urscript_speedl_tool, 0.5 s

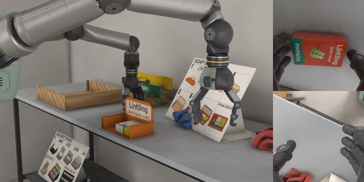R 219 280 1046, 0 100 -1, -92 0 40, 79, tips 0 -49 145, 23 48 147, 0 48 147, -23 47 147. L -24 425 1862, 0 100 0, -53 0 -85, 101, tips 0 60 145, 23 -59 147, 0 -58 147, -23 -58 147. Base. Camera 453, 0 19 98, 100 0 0

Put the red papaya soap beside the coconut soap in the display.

speedl(in_tool([0.000, 0.000, 0.000, 0.00, 0.00, 0.00]), a=5) # right
rq_move(93) # right
set_thumb([0.000, 0.000, 0.000]) # right
set_index([0.000, 0.000, 0.000]) # right
set_middle([0.000, 0.000, 0.000]) # right
set_ring([0.000, 0.000, 0.000]) # right
speedl(in_tool([0.000, 0.000, 0.000, 0.00, 0.00, 0.00]), a=5) # left
rq_move(87) # left
set_thumb([0.000, -0.014, 0.002]) # left
set_index([0.000, 0.010, -0.002]) # left
set_middle([0.000, 0.010, -0.002]) # left
set_ring([0.000, 0.012, 0.000]) # left
set_base([0.000, 0.000, 0.000])
